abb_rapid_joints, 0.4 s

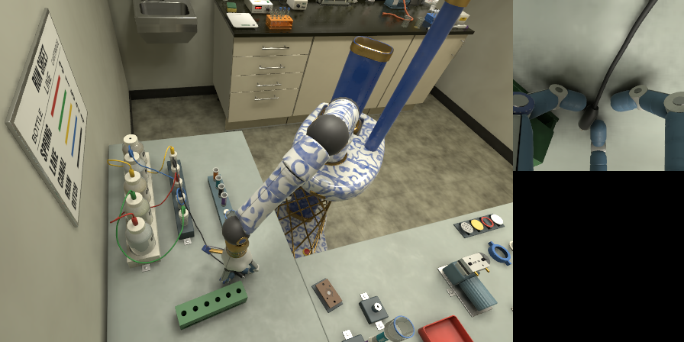R joints -2 61 -21 86 35 43 155, 563 -97 800, -2 8 -100, -98 22 4, 29, tips 0 -23 132, 19 11 132, -20 11 133. Torso joints 587. Base. Camera 920 17 1706, -64 -20 -74, -43 89 13
MoveAbsJ [-1.5,60.5,-21.4,86.5,34.8,42.6,155.4], vmax, fine, tool0;
g_MoveTo 29.4;
Set_thumb [0.0,-22.7,132.3];
Set_index [19.4,11.3,132.1];
Set_middle [-19.9,11.4,132.5];
Set_torso [586.7];
Set_base [0.0,0.0,0.0];

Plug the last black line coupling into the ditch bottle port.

MoveAbsJ [-1.5,60.7,-21.4,86.4,34.8,42.6,155.3], vmax, fine, tool0;
g_MoveTo 17.9;
Set_thumb [0.0,-16.5,132.1];
Set_index [13.7,8.5,132.0];
Set_middle [-14.3,8.6,132.6];
Set_base [-0.1,0.1,0.0];
